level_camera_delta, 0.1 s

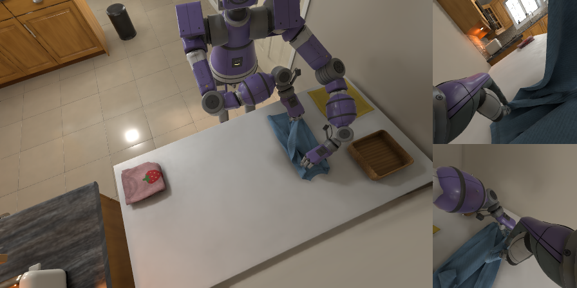R 283 832 566, 13 99 9, 43 3 -90, 0, tips 15 41 123, 16 56 124, 7 45 63, -11 43 56. L 338 994 396, -26 95 -17, 82 31 48, 0, tips 16 -41 123, 17 -56 125, 7 -45 63, -10 -43 56. Base. Camera 1833, -8 88 47, 100 9 0

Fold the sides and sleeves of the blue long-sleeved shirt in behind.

R500498498505514498500t505532483i507467481m500500501r500499500 L500499500500500500500t504468483i506531482m500500500r500500500
